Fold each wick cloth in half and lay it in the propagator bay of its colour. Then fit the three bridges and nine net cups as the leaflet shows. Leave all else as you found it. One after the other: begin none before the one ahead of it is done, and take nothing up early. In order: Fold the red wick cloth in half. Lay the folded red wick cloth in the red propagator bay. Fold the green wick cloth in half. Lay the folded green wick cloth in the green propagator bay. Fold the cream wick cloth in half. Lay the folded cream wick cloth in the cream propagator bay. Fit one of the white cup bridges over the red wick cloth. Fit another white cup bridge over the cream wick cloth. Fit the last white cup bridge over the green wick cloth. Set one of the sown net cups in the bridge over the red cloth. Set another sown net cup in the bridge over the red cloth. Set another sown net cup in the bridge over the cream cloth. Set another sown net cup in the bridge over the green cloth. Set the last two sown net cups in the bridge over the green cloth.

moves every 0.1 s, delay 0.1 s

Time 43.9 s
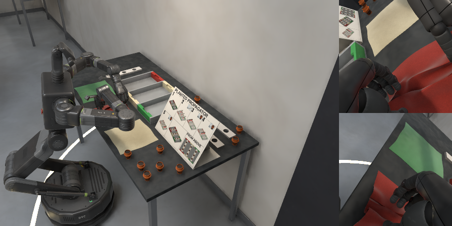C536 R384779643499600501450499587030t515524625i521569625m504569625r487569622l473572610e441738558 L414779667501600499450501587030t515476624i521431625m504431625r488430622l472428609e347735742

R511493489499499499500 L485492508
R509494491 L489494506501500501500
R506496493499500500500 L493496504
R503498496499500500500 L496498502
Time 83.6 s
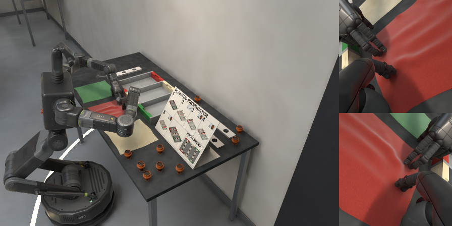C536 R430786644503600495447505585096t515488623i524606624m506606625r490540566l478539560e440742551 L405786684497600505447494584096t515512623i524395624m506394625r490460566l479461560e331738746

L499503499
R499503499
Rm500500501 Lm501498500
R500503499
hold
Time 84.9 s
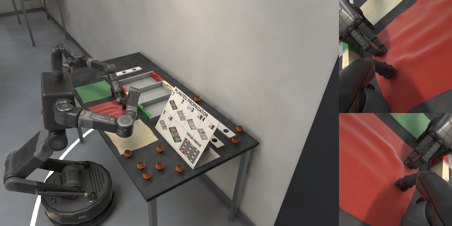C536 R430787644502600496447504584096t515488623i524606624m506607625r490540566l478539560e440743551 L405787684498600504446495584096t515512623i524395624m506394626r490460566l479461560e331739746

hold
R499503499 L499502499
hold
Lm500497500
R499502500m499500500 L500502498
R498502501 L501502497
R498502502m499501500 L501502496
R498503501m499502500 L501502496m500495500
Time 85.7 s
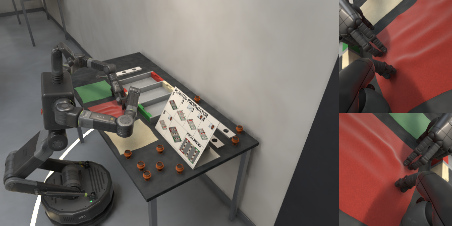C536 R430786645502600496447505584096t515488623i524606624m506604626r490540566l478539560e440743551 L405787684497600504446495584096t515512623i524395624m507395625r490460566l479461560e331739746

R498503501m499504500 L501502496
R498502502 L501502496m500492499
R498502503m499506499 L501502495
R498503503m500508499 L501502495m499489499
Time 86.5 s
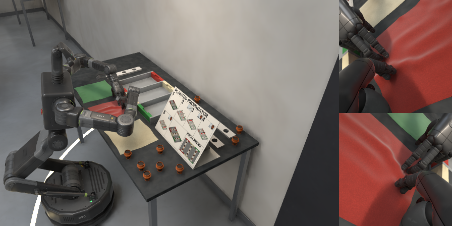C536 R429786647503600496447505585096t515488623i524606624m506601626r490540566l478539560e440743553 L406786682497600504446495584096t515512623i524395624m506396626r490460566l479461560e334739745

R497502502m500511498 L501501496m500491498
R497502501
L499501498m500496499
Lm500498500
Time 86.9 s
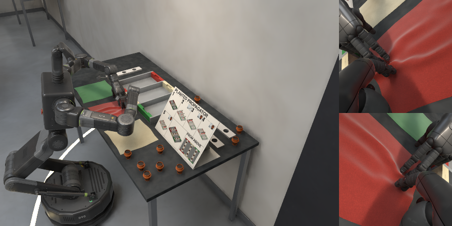C536 R428787648503600495447505585096t515488623i524606624m506608625r490540566l478539560e440743554 L407787681497600505447494584096t515512623i524395624m506388624r490460566l479461560e335739745

Rm500506499 Lm500499500
Rm500504499 Lm501500500
Rm500503500 Lm500501500
Lm501502501
Rm500502500 Lm500503501
Lm501504501
Rm501501500
Lm501505501
Rm501500500 Lm501505501
Rm501500501 Lm501506502
Lm501507502
Rm501499501
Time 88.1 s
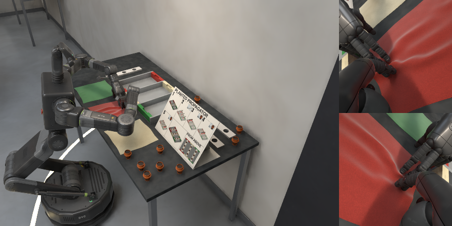C536 R428787648503600496447505585096t515488623i524606624m506608625r490540566l478539560e440743554 L407787681497600505446495584096t515512623i524395624m506390625r490460566l479461560e335739745

Lm500508501
Rm501499500
Lm500508501
Rm501498500
Lm500507502
Rm501498501
Lm501508502
Rm501497501
hold
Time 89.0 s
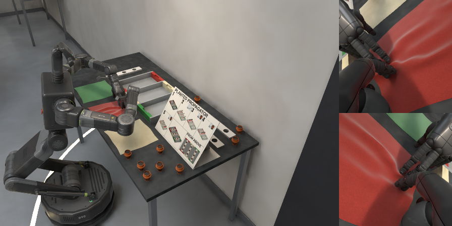C536 R428787648503600496447505585096t515488623i524606624m506607625r490540566l478539560e440743554 L407787681497600504447495584096t515512623i524395624m507394625r490460566l479461560e335739745

hold
Rm501497501
Rm501496501 Lm500508501
hold
hold
hold
Rm501496501
hold
Rm501495501 Lm500506501
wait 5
R499500497m501495501 L498499501
R500497497m501494502 L498497501
R500494497 L498494501
R500491498 L498491500m500502500
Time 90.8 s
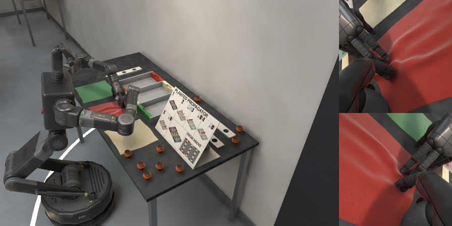C536 R428786648503600495447506585096t515488623i524606624m507604626r490540566l478539560e440743554 L407786681497600505447494584096t515512623i524395624m506399626r490460566l479461560e335739745

R499488497m499502499 L498488500m500496499
R498488496m499504498 L497488500m500494499
R495490494m499505498 L494490498500501500500
R490493491 L490492495500503500500
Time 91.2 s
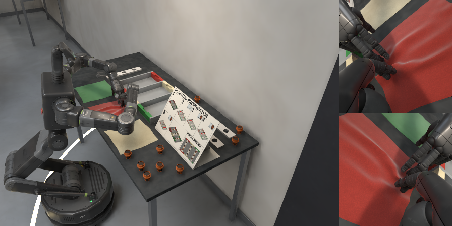C536 R428782647503600495447506584096t515488623i524606624m506604625r490540566l478539560e440741554 L406782681496600505447494584096t515512623i524395624m507395625r490460566l479461560e335738745

R483495488m500501500 L484495491500506500500
R478497485 L480497488500507500500
R476499483 L477499487499508500500
R474499482e498498484 L476499487499508500500
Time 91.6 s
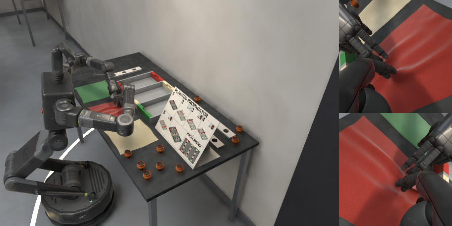C536 R421781642503600495447506584096t515488623i524606624m506606625r490540566l478539560e440740550 L400781678497600505453494588096t515512623i524395624m507394625r490460566l479461560e332737746

R474499482e498498484 L476499487500508500500
R474499482e498498485 L476499486500508500500
R474500482e497500485 L476499486500509501500
R474499482e497500486 L476499487499509501500
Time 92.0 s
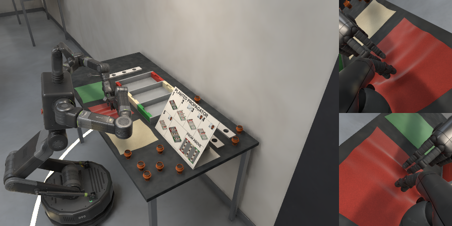C536 R411781635503600495447506585096t515488623i524606624m506606625r490540566l478539560e439739544 L390781673498600505464495593096t515512623i524395624m507394625r490460566l479461560e329737746

R474499482e497500487 L476499487500508500500
R474500482501500501500e497501487 L476500487500508500500
R476500483 L477499487500508500500
R478500484 L479500489499508500500
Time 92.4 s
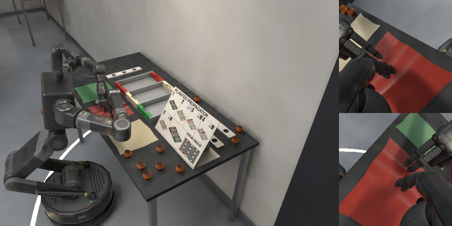C536 R401781629503600496447505585096t515488623i524606624m506606625r490540566l478539560e438739539 L381781668498600505475495597096t515512623i524395624m507394625r490460566l479461560e327737746

R482501487 L483501491499506500500
R486504491 L488503493500504500500
R492506495 L493505495
R496507497 L496507497
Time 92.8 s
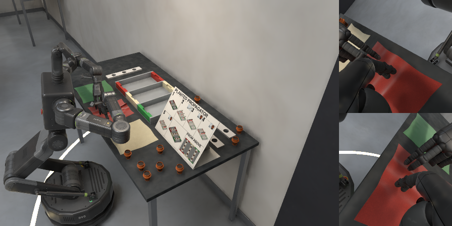C536 R395782624502600496447505585096t515488623i524606624m506606625r490540566l478539560e437740536 L375782665499600505482495598096t515512623i524395624m507394625r490460566l479461560e325737746

R499507498 L499507499
R499506499 L500506500
R499505500 L500505499
R500503500 L499504499
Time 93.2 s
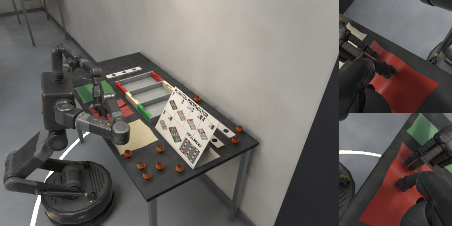C536 R394785624502600496447505585096t515488623i524606624m506606625r490540566l478539560e436742535 L375785665499600505482495598096t515512623i524395624m507394625r490460566l479461560e325738746

R500502499
hold
R499499499
hold
hold
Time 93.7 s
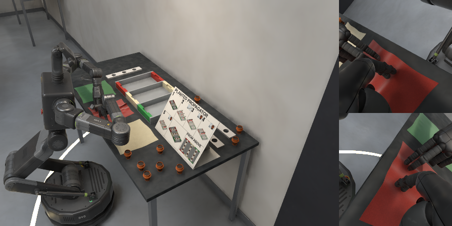C536 R394786624502600496447505585096t515488623i524606624m506606625r490540566l478539560e436743535 L375785665499600505482495598096t515512623i524395624m507394625r490460566l479461560e325739746

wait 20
R499501499 L499500499
R499502499 L499502499
R500503499 L499503500
R500504499 L500503500
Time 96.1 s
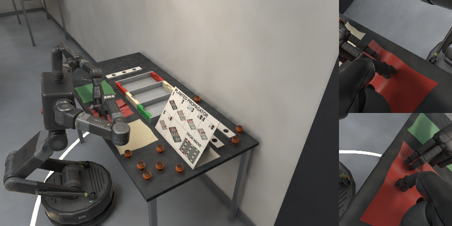C536 R394786624502600495447505585096t515488623i524606624m506606625r490540566l478539560e436743535 L375786665499600505482495598096t515512623i524395624m507394625r490460566l479461560e325739746

R500504499 L500503500
L500503499
L499503500
R500502499
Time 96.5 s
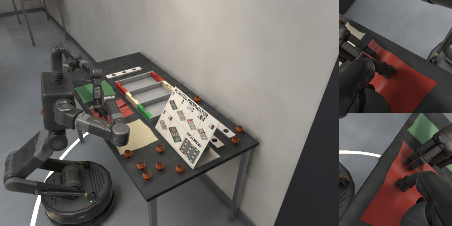C536 R394787624502600497447504585096t515488623i524606624m506606625r490540566l478539560e436744534 L375787665499600504482496598096t515512623i524395624m507395625r490460566l479461560e324739746

Rm500501501 L500502500501500501500m499499501
Lm499499501
hold
Lm499498501
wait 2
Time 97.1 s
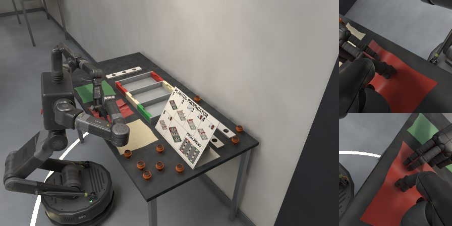C536 R394787624502600497447503585096t515488623i524606624m507606625r490540566l478539560e436744534 L375787665499600503482497598096t515512623i524395624m507395625r490460566l479461560e324739746

Rm499502501 Lm499497500
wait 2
R500502499
R500502500 L500501499m498497500
R499502501 Lm498496500
R499502501m500503500 L501501498
R498502502 L502502497
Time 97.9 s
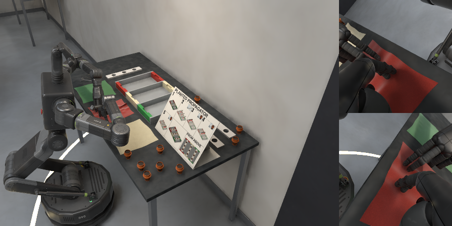C536 R394787624502600497447503585096t515488623i524606624m506604626r490540566l478539560e436744534 L375787665499600503482497598096t515512623i524395624m506395625r490460566l479461560e324739746

R498502502m500505499 L502502497
R498502502 L502502497m498494500
R498502502m500508499 L503501497m498492500
R498502503m500509499 L503501496m498491499
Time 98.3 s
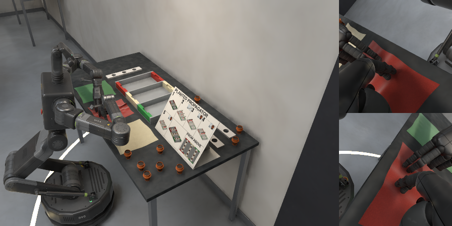C536 R393787625502600497447504585096t515488623i524606624m506602626r490540566l478539560e436744536 L375787664499600503482497598096t515512623i524395624m507397626r490460566l479461560e326740746

R498502503m500510498 L502502496m498491499
R498502503m500511498 L502502496
R497501503m500511498 L502501497m498492499
R497501502 L502501497m498491498
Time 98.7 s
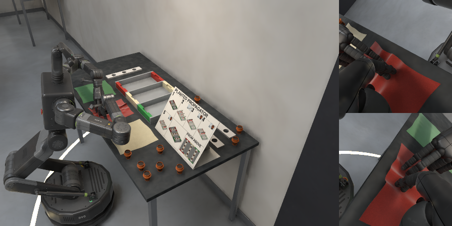C536 R393787626502600496447504585096t515488623i524606624m506606625r490540566l478539560e437744537 L376787663499600503482496598096t515512623i524395624m506395626r490460566l479461560e328740746

R498501502 L502501497
R498501501 L501501496
R498502501m500503500 L500501497
Rm500502500 Lm500498500
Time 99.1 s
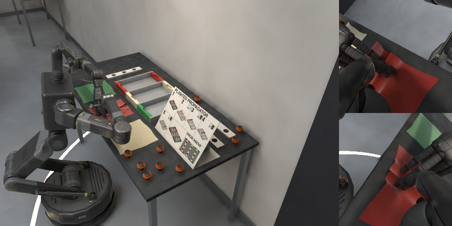C536 R392787627502600496447504585096t515488623i524606624m506609624r490540566l478539560e437744539 L377787662499600504482496598096t515512623i524395624m505390625r490460566l479461560e330741746

hold
Rm500503500 L500501499m501498500
Rm500502500 Lm501498500
Lm501499500
hold
Lm500499500
Rm499501500 Lm501500500
hold
Rm499501501 Lm500501500
Lm500501501
Rm500500501
Lm500502501
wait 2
Lm501502501
Lm501503501
Rm500499500
hold
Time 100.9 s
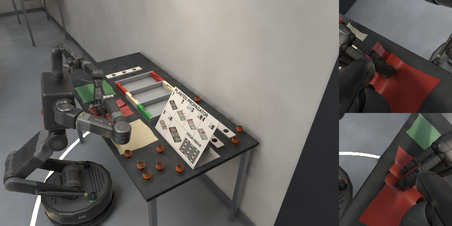C536 R392787627502600497447503585096t515488623i524606624m506607625r490540566l478539560e437744539 L377787661499600503482497598096t515512623i524395624m506392625r490460566l479461560e330741746

hold
Lm501503500
Lm501504500
hold
Lm500504501
hold
Rm500498500
Rm500498501
Lm500504501
hold
Rm500498501
Lm500505501
hold
Rm500497501
Lm501505501
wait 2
R500500498t500511501i500492501m500493500 L499499501t500490501i500509501m500507500
R500497498t500516501i500486501m500488500 L498497501t500484501i500514501m500512500
R500494498t500516501i500486501 L498493501t500485501i500514501m500513500
R500490497t500513500i500488500m500488500 L498490501t500488500i500512500m500513500
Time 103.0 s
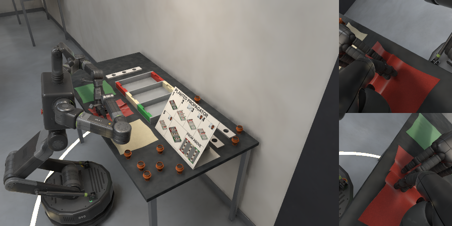C536 R392787627502600496447504585088t515496624i524598625m506602625r490540566l478539560e437744539 L377787662499600504482496598087t515504624i524403625m506399625r490460566l479461560e330741746

R501488497t500514500i500488500m500488500 L498488501t500487500i500512500m500512500
R501488497t500513500i500489500m500488500 L499488502t500486500i500511500m500512500
R501489498t500513500i500489500m500488500 L502489503500499500500t500487500i500511500m500512500
R499491499t500510500i500488500m500488500 L507491505500498500500t500489500i500511500m500512500
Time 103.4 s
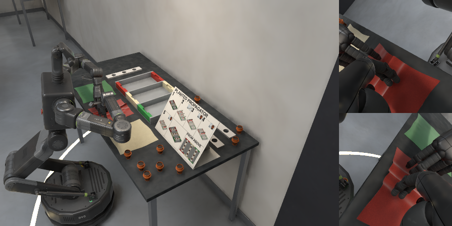C536 R393783626502600496447505585056t515513624i524582626m506586625r490540566l478539560e438742539 L376783662498600504482495598056t515487624i524418626m506415625r490460566l479461560e329739746

R498494500t500502500i500495500m500488500 L513494506500495500500t500498500i500505500m500511500
R497496501501499500500t500501500i500494500m500495500 L518496508499493500500t500498500i500505500m500505500
R497498502t500502500m500495500 L522498509499491499500t500502500i500501500m500499500
R497499503501500501500t501509499i500494499m500497499r500500499l501500499 L523499509499491499500t501491498i499507499m500503499r500500499l500500499
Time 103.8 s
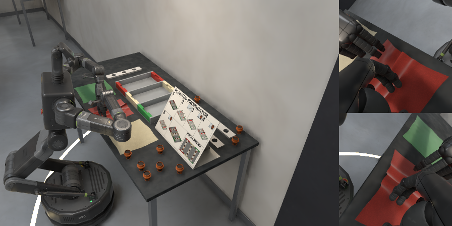C536 R392780627502600496447505584038t515520624i524573626m506573625r490540566l478539560e438740539 L381780665498600504476496597037t515480624i524427626m506428625r490460566l479461560e330738746

R497499503t500501500i500499500m500498500r499500500l501500500 L524499509500491499500t500499500i500501500m500502500r500501500l501500500
R497499503501500501500t500505499i500497499m500497499l501500499 L525499510500491499500t501494499i499504499m500503499r500500499l500500499
R496499503t499497500i500502500m500500501 L525499510499491499500t501485497i499507498m500507498r500500498l500500498
R496499503 L525499510499491499500t500501500i500499500m500500501r500499500l500500501e506498499
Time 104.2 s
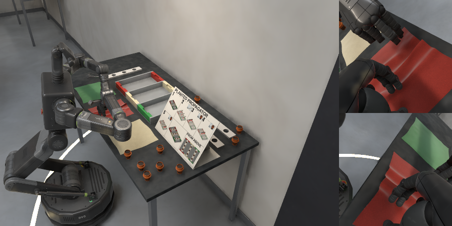C536 R391780628501600497446503584030t515525624i524569625m506570625r490540566l479539560e438741541 L391780669499600503465497593031t515476624i524431625m506429625r490460566l479461559e331739746

R496499504501500500500t500497501 L524499508499491499500m500499501r500500501l500500501
R496499505 L523499506500492499500t499510502
R494500506 L521499503500493500500
R493500507 L521499500500495500500i500499500
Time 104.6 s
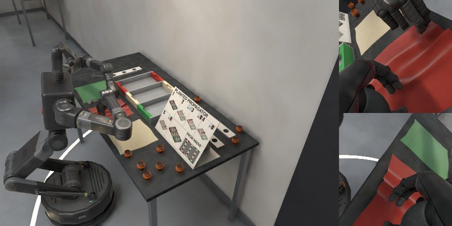C536 R390780630501600498446502584032t515523624i524570625m506571626r490540566l479539559e439741543 L401780673499600501454499589030t515475624i523431625m506430625r490460566l478461559e334739745

R492500510501499500500 L519499497500496499500
R491500512 L518499493
R490500513 L517500491
R490500513 L517500489500499500500
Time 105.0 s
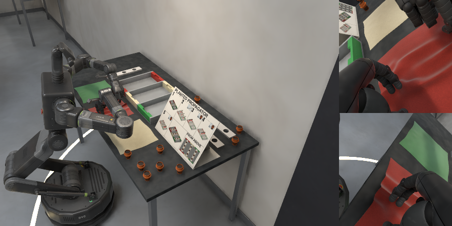C536 R387780634501600499446502584033t515523625i524570625m506571626r490540566l479539559e439742549 L409780672500600501449499586032t515477624i523430625m506430625r490460566l478461560e341740744

R490500514 L516500489
R490500514 L516500489500498500500
R490501513 L514500490
R492501511 L512501491
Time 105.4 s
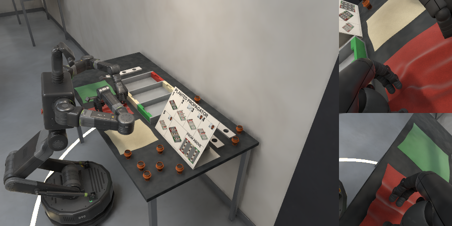C536 R383781640501600498446502584033t515523625i524570625m506571626r490540566l479539559e440742557 L416780668499600501447499585032t515477624i523430625m506430625r490460566l478461560e349741741

R495503506 L507502494
R497504502 L503504496
R499504499 L500504498
R499503499e500499499 L500503499
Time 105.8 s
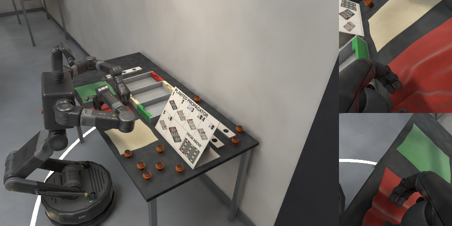C536 R381782643501600499446502584033t515523625i524570625m506571626r490540566l479539559e440743562 L419782666499600501447499585032t515477624i523430625m506430625r490460566l478461560e352742739

hold
hold
hold
R500500499 L499500499
R500502499500501500500 L499502499
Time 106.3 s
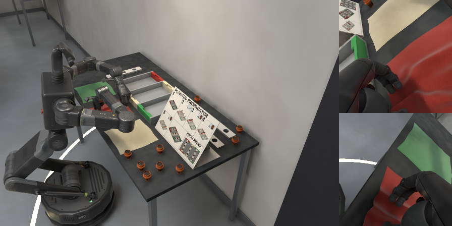C536 R381783643501600499446502584033t515523625i524570625m506571626r490540566l479539559e440743561 L419783666499600501447499585032t515477624i523430625m506430625r490460566l478461560e352743739

R500503498 L499503500
R500504498501501501500 L499504500500499499500
R500504498 L499504500
R500504498 L499505499
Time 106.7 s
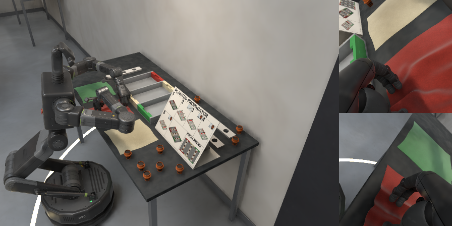C536 R381784643500600499447501585033t515523625i524570625m506571626r490540566l479539559e440744561 L419784666500600501446499584032t515477624i523430625m506430625r490460566l478461560e352743739

R500503499 L499504500
R500502499 L499503500
R500501499
hold
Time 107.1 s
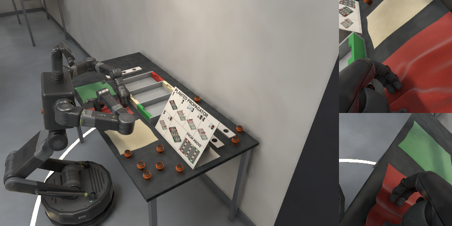C536 R382786643500600499447500585033t515523625i524570625m506571626r490540566l479539559e440746560 L419786666500600501446500584032t515477624i523430625m506430625r490460566l478461560e351744739

hold
hold
R499500499 L499500499
R499501499 L499501499
R499502499 L499502499
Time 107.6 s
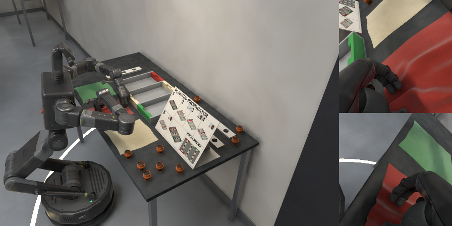C536 R382786643500600499447500585033t515523625i524570625m506571626r490540566l479539559e440746559 L419786666500600501446500584032t515477624i523430625m506430625r490460566l478461560e351744739

R499502499501500500500 L500502499
R500502499 L500502499
R500501499
R500501499 L499501499
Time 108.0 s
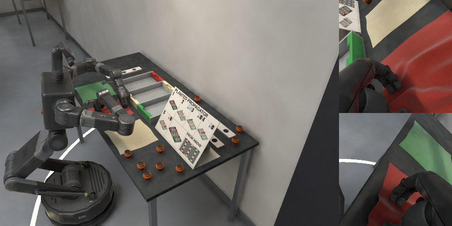C536 R382787643500600500447500585033t515523625i524570625m506571626r490540566l479539559e439747559 L419787666500600501446500584032t515477624i524430625m506430625r490460566l478461560e351745739

Rt500501500
L500501499500500500500t500499500
hold
Rm500500499
Li500499501m500499501
Lt501498500
hold
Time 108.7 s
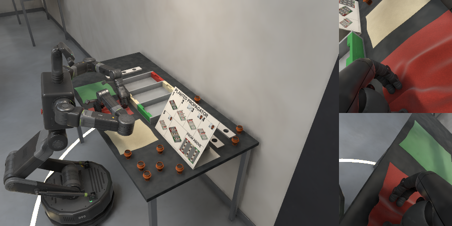C536 R382787643500600500447500585032t515523625i524570625m506570625r490540566l479539559e439747559 L419787666500600500446500584032t515478624i523430625m506430625r490460566l478461560e351745739

L499501500
Rt500505500i500497501m500497501 L499501500500500500500t500496500i500504500m500504500
Lt500495500i500506500m500505500
R499500499t500506500i500495500m500496501 Lt500495500m500506500
R499500499t500506500i500492500m500495500 L499500500t500495500i500507500m500506500
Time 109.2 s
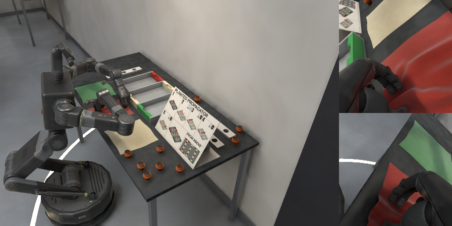C536 R382787643500600500447500585029t515525625i524570626m506569625r490540566l479539559e439747559 L419787666501600500446501584027t515474624i524432626m506432626r490460566l478461560e351745739

Rt500505500i500492499m500494500 Lt500495500i500502499m500506500
Rt500505499i500492499m500494499 Lm500506500
Rt500505500i500491499m500494500 Lt500495500m500506500
R500500499t500505500m500495500 Lt500495500m500506500
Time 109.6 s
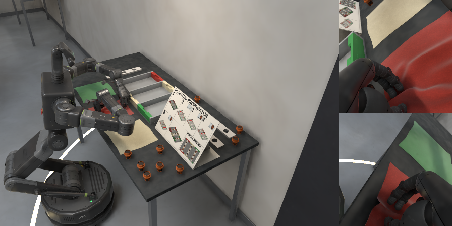C536 R382787643500600500447500585017t515531625i524564626m506562626r490540566l479539559e439747559 L419787666501600500446500584017t515469625i524434626m506439626r490460566l478461560e351745740

Ri499494500m500495500 Lt500495500m500506499
Rt500506500i499493500m500494500 Lt500494499m500507499
Rt500507499i499492499m500495500 Lt500493499m500507499
Rt500506500i500491499m500495500 Lm500506500
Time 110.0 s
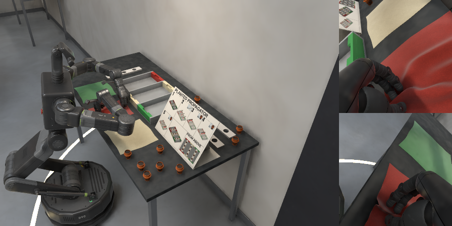C536 R381787643500600500447499585008t515535625i524559627m506556625r490540566l479539559e439747559 L419787666501600500446500584011t515466625i524434625m507445626r490460566l478461560e351745740

Rt500506500i499496499m500494500 Lt500497499m500506500
R500500498t500506500m500494500 L500500498t500495498i500502500m500502499
Rt500507499m500494499 Lt500490497i499504499m499503497r500500498l501500498
Rt500507499i500497499m500497498 Lt501486496i499506499m499504497r500500497
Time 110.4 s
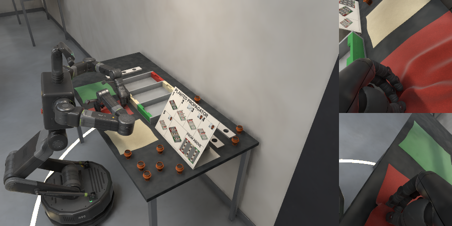C536 R382787643500600501447499585000t515539626i524554626m506552627r490540566l479539559e439747559 L419787667500600500446500584007t515465625i524435625m507451626r490460566l478461560e351745740

Rt500509497i500494499m499494497r500500499 Ll501499497
Rt501513495i499492498m499492496r500500497l500501498 Lr500500497
Rt501517495i498489497m499489496l501500497 Lr500500497l501500497
R500500499t501517495r500500497l501500497 Lm499506497l500500498
